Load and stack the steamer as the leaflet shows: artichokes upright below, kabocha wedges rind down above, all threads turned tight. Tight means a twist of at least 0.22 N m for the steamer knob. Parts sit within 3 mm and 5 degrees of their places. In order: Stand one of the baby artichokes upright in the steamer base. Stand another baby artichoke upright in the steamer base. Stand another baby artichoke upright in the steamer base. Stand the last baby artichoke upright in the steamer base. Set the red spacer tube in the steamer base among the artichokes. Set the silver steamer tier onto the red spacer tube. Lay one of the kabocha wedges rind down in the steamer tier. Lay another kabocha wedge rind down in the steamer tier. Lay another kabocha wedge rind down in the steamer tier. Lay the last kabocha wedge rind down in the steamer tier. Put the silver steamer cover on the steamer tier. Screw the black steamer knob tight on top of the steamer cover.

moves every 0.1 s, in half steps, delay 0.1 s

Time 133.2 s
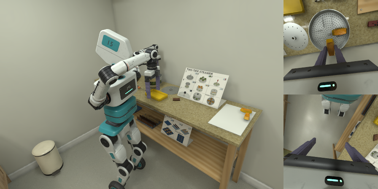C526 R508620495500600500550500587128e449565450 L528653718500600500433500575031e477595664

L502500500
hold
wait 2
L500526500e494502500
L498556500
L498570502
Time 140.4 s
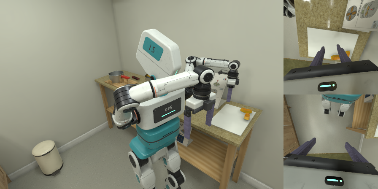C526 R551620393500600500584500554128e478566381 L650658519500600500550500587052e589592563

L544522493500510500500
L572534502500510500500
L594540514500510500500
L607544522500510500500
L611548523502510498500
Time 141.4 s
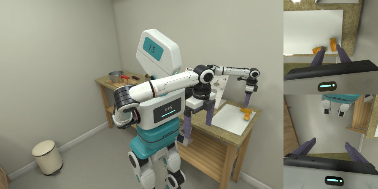C526 R552620393500600500584500554128e478566381 L692680526498600500563501578052e621610546

hold
hold
L502498500500500498500
L502504500
L500522500
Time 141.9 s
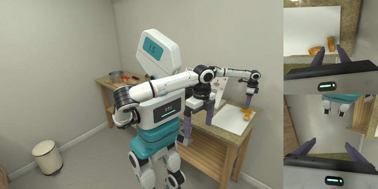C526 R552620393500600500584500554128e478566381 L694682526500600500563500578052e621610546

L500538498
L502540498
L502534500
L500518500
hold
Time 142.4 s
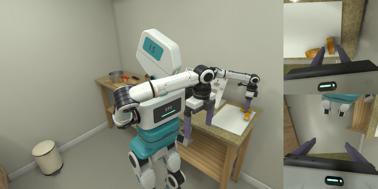C526 R552620393500600500584500554128e479566381 L694691526500600500563500578052e622612545

hold
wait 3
L500500502
L498500502
hold
hold
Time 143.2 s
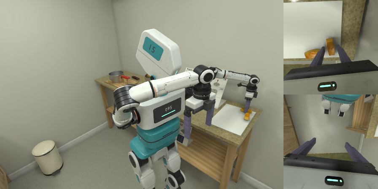C526 R552620393500600500584500554128e478566381 L694691526500600500563500578052e622611546

hold
L500500500500500500460
L500500500500500498460
L500500500500500498460
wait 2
L500500500500500502466
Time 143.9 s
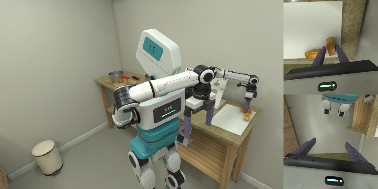C526 R552620393500600500584500554128e478566381 L694691526501600500563499578033e621611546

hold
hold
hold
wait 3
L500480500
L498454500
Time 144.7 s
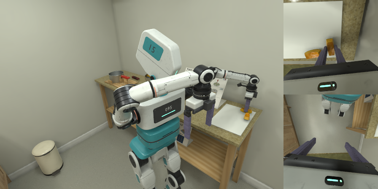C526 R552620393500600500584500554128e478566381 L694690526500600500563500578031e622611546

L490426496500498500500
L476410491500496500500
L450416481500494500500
L423434470498492500500
L405450464498490502500
